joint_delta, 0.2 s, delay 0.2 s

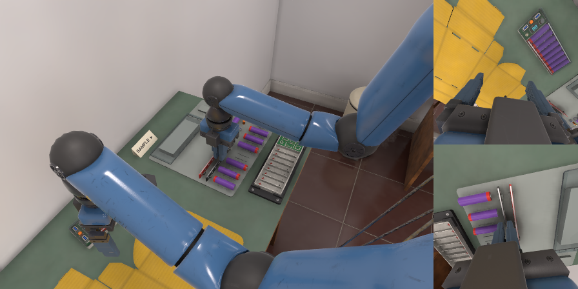R joints 2 6 96 0 -102 -83, 475 -227 42, 0 0 -100, 99 -16 0, 8. L joints -12 27 86 0 -112 32, 572 110 147, 0 0 -100, 33 -94 -1, 94. Torso joints 689. Camera 261 310 717, 26 -62 -74, -93 -35 -3

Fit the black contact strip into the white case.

R501499494501509500501
